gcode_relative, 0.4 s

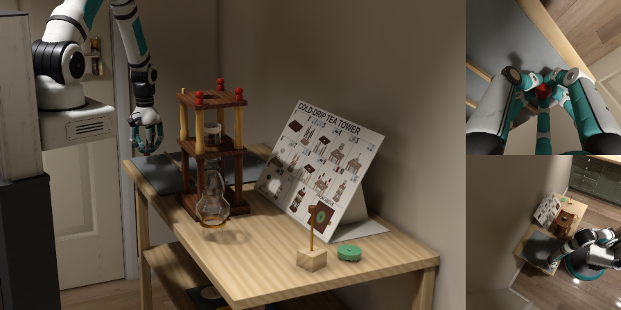R 464 267 61, 0 0 -100, 36 93 0, 14, tips 0 -15 144, 14 -5 144, 8 12 144, -8 12 145, -14 -4 145. Base. Camera -581 -1522 715, 59 75 -31, 79 -62 0

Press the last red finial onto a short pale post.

G91 G1 X-5.0 Y-25.6 Z82.1 A0.4 B0.2 C-6.0 S23.6
